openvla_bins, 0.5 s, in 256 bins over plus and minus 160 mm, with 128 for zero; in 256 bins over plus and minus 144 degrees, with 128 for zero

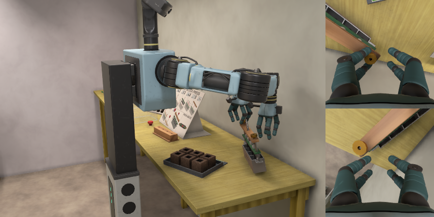R 435 104 1301, 4 97 24, 65 -21 73, 36, tips 19 -26 131, 19 26 131, -19 26 131, -19 -26 131. L 381 56 1554, 4 97 24, -58 -17 79, 35, tips 18 25 131, 19 -26 131, -19 -26 131, -19 26 131. Base. Camera 622, -4 -97 -24

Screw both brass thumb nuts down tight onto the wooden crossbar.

124 122 118 128 128 128 82 128 128 128 128 128 128 128 128 128 128 128 128 137 128 123 128 128 128 84 128 128 128 128 128 128 128 128 128 128 128 128 128 128 128
